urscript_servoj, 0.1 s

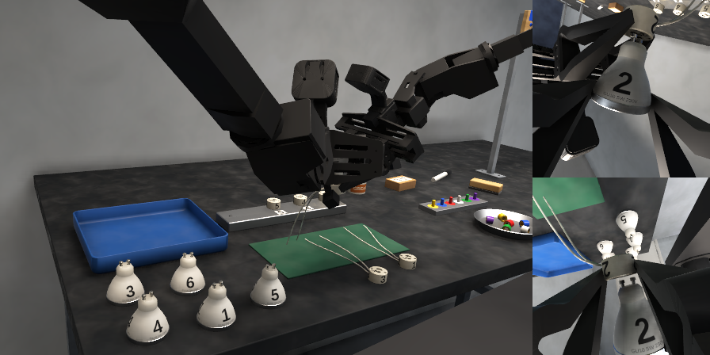R joints 35 9 112 -119 -42 86, 367 -111 156, 4 75 -66, -100 5 -1, 27. L joints 65 27 99 21 -33 -11, 359 -88 206, 58 -81 -8, 80 59 -10, 48. Camera -93 355 347, 77 -56 -29, -57 -82 6
servoj([0.6063, 0.1590, 1.9588, -2.0759, -0.7381, 1.4926]) # right
rq_move(151) # right
servoj([1.1407, 0.4781, 1.7231, 0.3615, -0.5772, -0.1889]) # left
rq_move(68) # left

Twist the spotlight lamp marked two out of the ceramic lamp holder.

servoj([0.6064, 0.1572, 1.9600, -2.0744, -0.7312, 1.4959]) # right
rq_move(169) # right
servoj([1.1423, 0.4528, 1.7638, 0.3653, -0.5844, -0.1901]) # left
rq_move(85) # left
